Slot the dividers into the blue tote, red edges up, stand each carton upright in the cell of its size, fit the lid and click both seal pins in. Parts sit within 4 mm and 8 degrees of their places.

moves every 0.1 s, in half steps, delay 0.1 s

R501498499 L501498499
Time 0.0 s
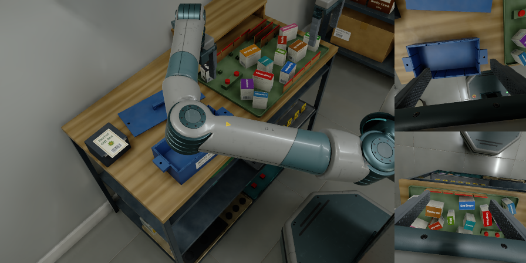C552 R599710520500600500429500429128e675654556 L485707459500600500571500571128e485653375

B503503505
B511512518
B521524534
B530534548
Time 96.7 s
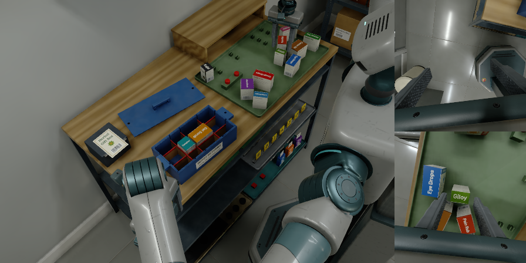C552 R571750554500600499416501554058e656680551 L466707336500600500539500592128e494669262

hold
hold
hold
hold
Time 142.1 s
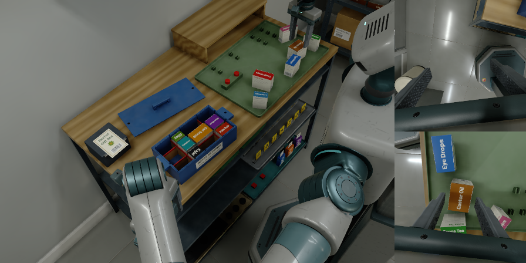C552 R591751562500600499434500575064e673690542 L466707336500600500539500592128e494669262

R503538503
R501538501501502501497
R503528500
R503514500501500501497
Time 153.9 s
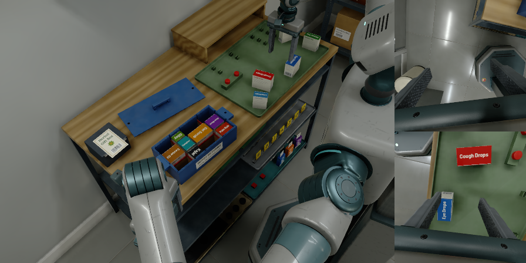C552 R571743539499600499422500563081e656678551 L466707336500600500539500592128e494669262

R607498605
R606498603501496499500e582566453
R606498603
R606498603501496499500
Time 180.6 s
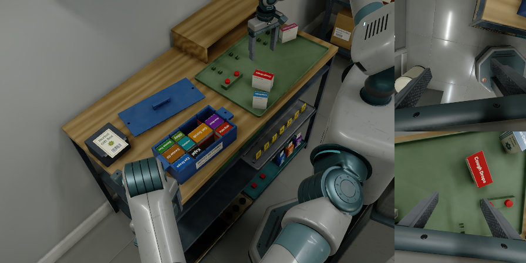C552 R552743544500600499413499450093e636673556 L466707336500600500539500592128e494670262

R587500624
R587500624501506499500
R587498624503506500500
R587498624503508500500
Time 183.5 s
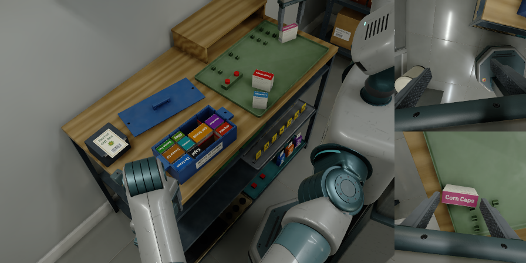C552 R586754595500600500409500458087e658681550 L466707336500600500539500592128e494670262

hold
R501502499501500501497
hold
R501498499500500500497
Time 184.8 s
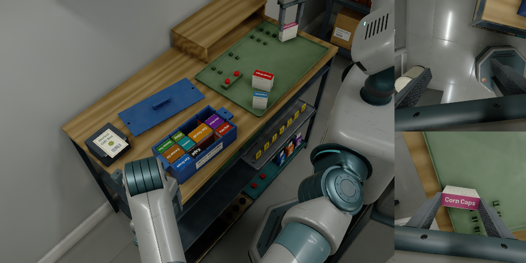C552 R586751595500600500409500458078e659680550 L466707336500600500539500592128e494670262

R479380470500498500500
R458396445
R437432420500494500500
R423464401499494499500
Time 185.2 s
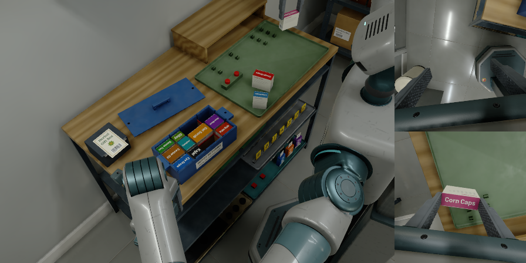C552 R582733590499600500409500457078e656678551 L466707336500600500539500592128e494670262

R415484391499492499500
R411494387499492499500
R411498387500492500500e441480516
R409498386499492501500
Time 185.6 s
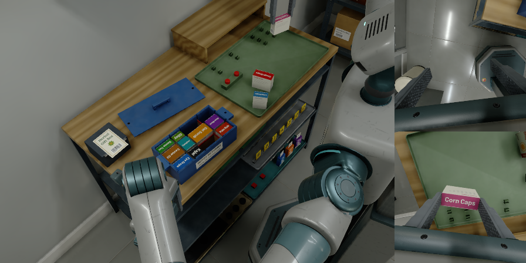C552 R568730573500600500411501454078e649676553 L466707336500600500539500592128e493670262

R411498385499492501500
R412498386499492501500
R412498386499492501500
R411498387
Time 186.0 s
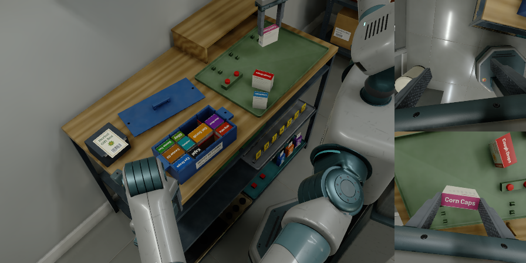C552 R554730555500600500413500450078e637673556 L466707336500600500539500592128e493670262

R411498387499494501500e391476511
R409498386497492500500e384472507
R412498386500492500500e378470502
R412498386500492500500e377474498
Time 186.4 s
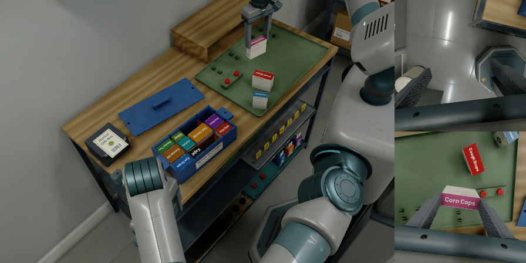C552 R539730537500600500415500447078e619669558 L466707336500600500539500592128e494670262

R411498387499492501500e372478491
R411498387499492501500e368480484
R411498387499492501500e366482477
R412498386499492501500e363482469
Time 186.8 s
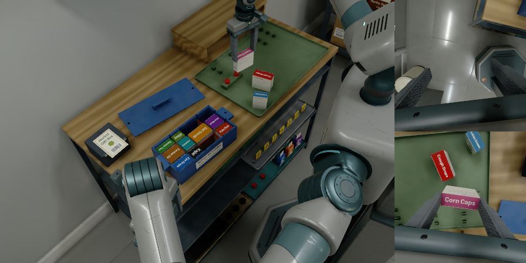C552 R525730519500600500418500443078e598665556 L466707336500600500539500592128e494670262

R412498386499492501500e366486463
R411498387499492501500e365486454
R411498387499492501500e366488447
R412498389e370488440
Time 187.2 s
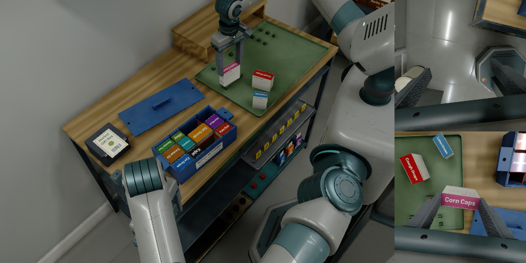C552 R510730500500600500420500439078e576662549 L465707336500600500539500592128e494670262

R412498389499494501500e371492433
R412498389499492501500e377494427
R412498386499492501500e379498421
R414500387499492501500e383500414
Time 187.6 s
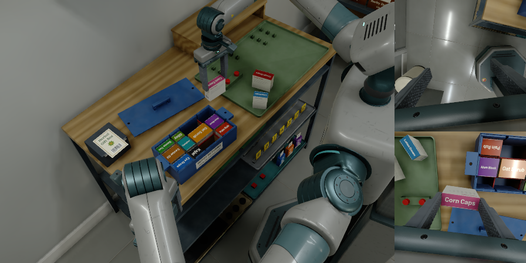C552 R495730482501600500423500436078e556661537 L465707336500600500539500592128e494670262

R412500389500492503500e389500408
R415500391500492503500e397500405
R427508408e416506417
R446514428499496501500
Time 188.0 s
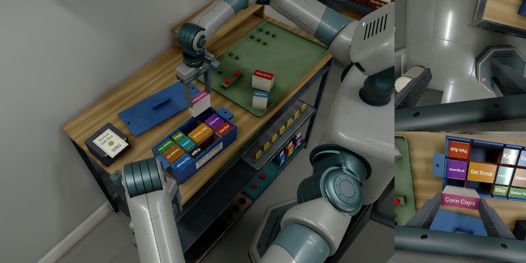C552 R481731464500600500426500433078e539661523 L465707336500600500539500592128e494670262

R469518457
R486514479
R497508494
hold
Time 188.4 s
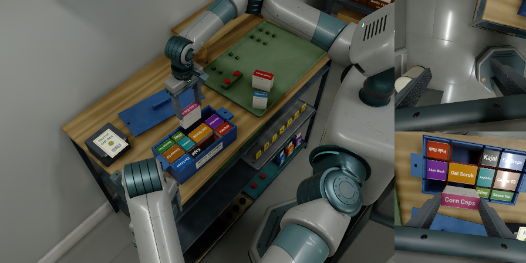C552 R475733457500600500426500432078e535662518 L465707336500600500539500592128e494670262

hold
hold
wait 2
R504498504
hold
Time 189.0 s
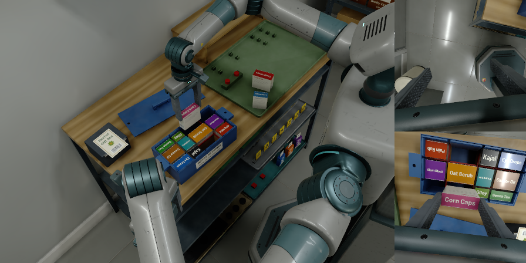C552 R475734457500600500426500432078e535663518 L465707336500600500539500592128e494670262

R504498504
hold
hold
hold
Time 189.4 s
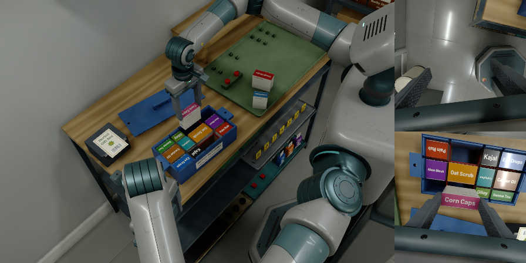C552 R475734457500600500426500432078e535663518 L465707336500600500539500592128e494670262

R504508501
R504520501
R504534501
R504542501
R504542501
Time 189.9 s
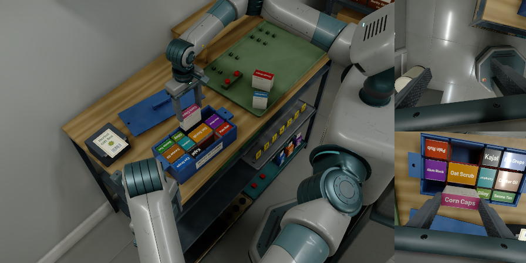C552 R476737457500600500426500432078e535665519 L465707336500600500539500592128e494670262

R503534500
R503524500
R503522500
R503534500
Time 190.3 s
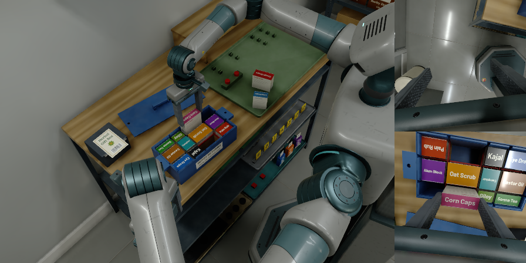C552 R476743457500600499426500432078e535668519 L465707336500600500539500592128e494670262

R503546500
R503550500
R503546500
R504530501
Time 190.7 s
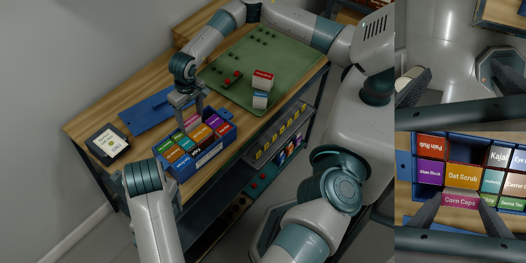C552 R476750457500600499426500432078e534673519 L465707336500600500539500592128e494670262

hold
R503504500
hold
hold
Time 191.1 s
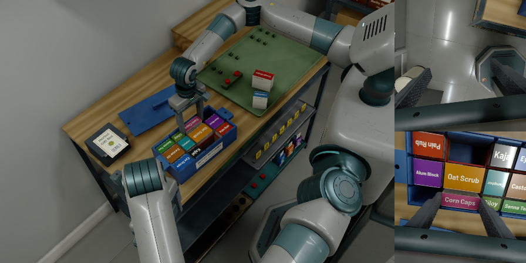C552 R476753457500600500426500432078e534674519 L465707336500600500539500592128e494670262

R501498501
R501498501500500500508
hold
hold
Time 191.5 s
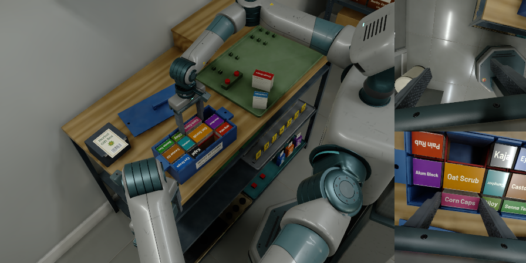C552 R476754457500600500426500432086e534675519 L465707336500600500539500592128e494670262

hold
R506482503
R509454505500502500500
R526436522500510500500
R556440546500524500500e547456546
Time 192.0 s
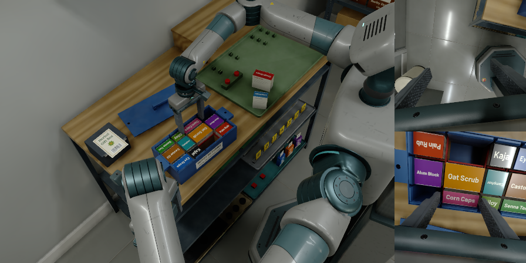C552 R476750458500600499426500433086e535672520 L465707336500600500539500592128e494670262

R585458570500538500507
R604476585500548500500
R612490590500552500500
R614496592501552499500
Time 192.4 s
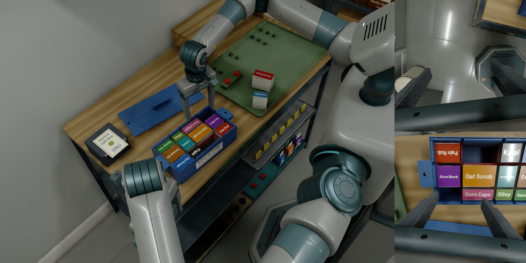C552 R489743468499600500414499449093e549667533 L466707336500600500539500592128e494670262

R614498592501552499500
R613498593501552499500e620498573
R613498593499552499500e629496567
R613498593499552499500e634500561
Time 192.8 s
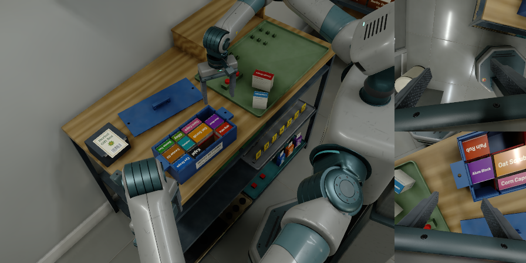C552 R506743483499600500403499476093e568666546 L465707336500600500539500592128e494670262

R614498592499552499500
R614498592501552499500
R614500592501552499500
R614500592501552499500
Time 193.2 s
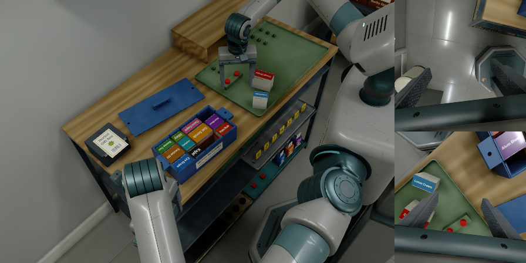C552 R524743498499600500400499505093e592668555 L466707336500600500539500592128e494670262

R614502592501552499500e655514524
R614508592501552499500
R598522580499544499500
R574542558499532499500
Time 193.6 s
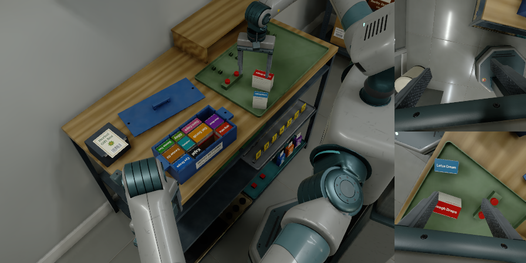C552 R542744513499600500406499534093e617671558 L466707336500600500539500592128e494670262

R545546536501520499500
R522532518501510499500
hold
hold
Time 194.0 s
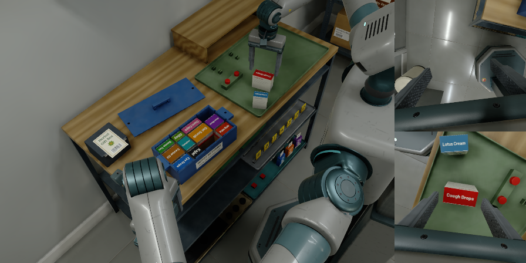C552 R549750520500600500411500545093e625675558 L466707336500600500539500592128e494670262

hold
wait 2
R501500499
R500500497
hold
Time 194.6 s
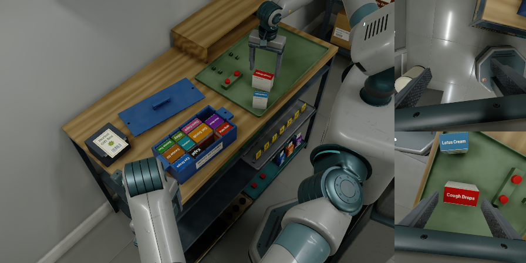C552 R549750520500600500411500545093e625675558 L466707336500600500539500592128e494670262

hold
hold
R501510499500500500497
R500522500
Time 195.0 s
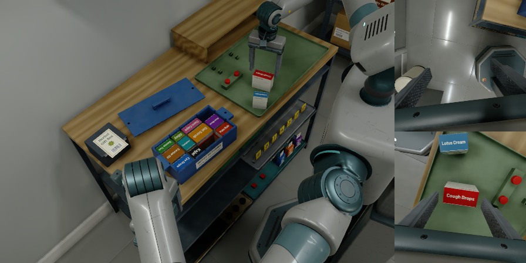C552 R549751519500600500411500545090e624675558 L466707336500600500539500592128e494670262

R500532500500500500497
R500532500
R501522499501502501497
hold
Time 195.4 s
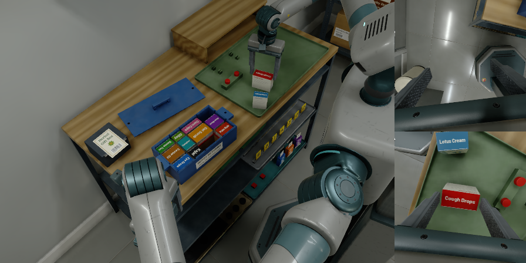C552 R549756519500600500411500545084e624677558 L466707336500600500539500592128e494670262

R501502499501500501497
R501500499500500500500
R501500499500500500497
hold
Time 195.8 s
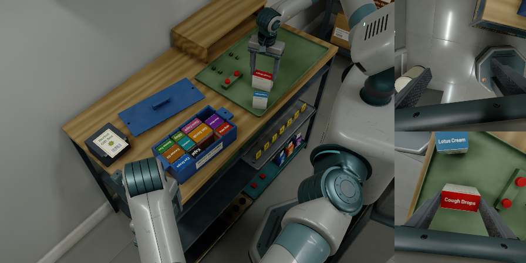C552 R549756519500600500411500545079e623677558 L466707336500600500539500592128e494670262

R503498500500500500497
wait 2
R503494500
R501468499
R500436500e501472499
R499398499
